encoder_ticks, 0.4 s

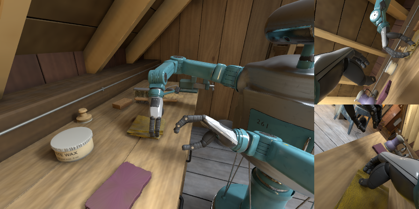R joints 123 68 -108 114 101 -50 -9, 520 -243 879, 0 -1 -100, 61 79 -1, 26, tips 15 26 124, 21 67 125, 4 68 125. L joints 100 17 -110 126 -31 -81 86, 516 -83 950, 85 -33 -40, -21 48 -85, 42, tips 15 -18 125, 21 -75 125, 4 -75 125. Torso joints 162. Camera 737 193 1205, -41 -82 -39, -89 45 -1
3449,2820,820,3347,3193,1484,1944,26,15,26,124,21,67,125,4,68,125,3186,2241,797,3480,1690,1127,3027,42,15,-18,125,21,-75,125,4,-75,125,162

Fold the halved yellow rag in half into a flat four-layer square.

3448,2817,821,3347,3191,1485,1948,19,15,29,124,21,62,126,4,64,125,3186,2241,797,3480,1690,1127,3027,42,15,-18,124,21,-75,125,4,-75,125,162
